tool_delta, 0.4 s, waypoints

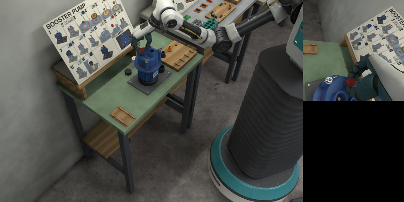R -46 900 1047, -1 100 -1, -99 -1 -11, 16, tips 15 30 125, 24 60 125, 6 62 125, -10 43 56, -22 42 51. Base. Camera 1898, 0 77 63, 100 0 0

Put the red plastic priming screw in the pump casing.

R500501497500500500486t501503499i500498500m500498500r500500500l501499501 B500500500
